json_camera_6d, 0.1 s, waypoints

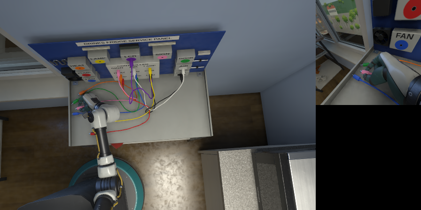R -380 9 1260, -65 34 68, -32 -93 17, 2, tips 16 34 124, 16 58 126, 7 44 63, -10 41 57, -22 41 52. Base. Camera 1270, 0 -18 -98
{"arm": {"position": [-0.380, 0.009, 1.260], "rotation": [-0.693, 0.106, -0.713, -0.315, -0.934, 0.167], "gripper": 0.002, "thumb": [0.016, 0.034, 0.124], "index": [0.016, 0.058, 0.126], "middle": [0.007, 0.044, 0.063], "ring": [-0.010, 0.041, 0.057], "little": [-0.022, 0.041, 0.052]}, "base": [0.000, 0.000, 0.000]}

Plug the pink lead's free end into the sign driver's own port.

{"arm": {"position": [-0.379, 0.009, 1.259], "rotation": [-0.692, 0.106, -0.714, -0.316, -0.934, 0.168], "gripper": 0.000, "thumb": [0.016, 0.041, 0.122], "index": [0.017, 0.051, 0.123], "middle": [0.007, 0.044, 0.063], "ring": [-0.011, 0.043, 0.057], "little": [-0.021, 0.041, 0.052]}, "base": [0.000, 0.000, -0.001]}
